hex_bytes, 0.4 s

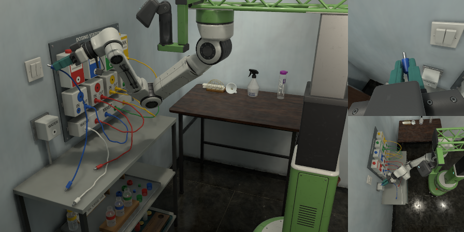R -446 353 1290, -92 39 -9, -10 0 100, 14. Base. Camera 842, -1 40 91, 100 2 0

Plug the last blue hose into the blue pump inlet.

3BFA8F79A6875A88DBFFF800800800
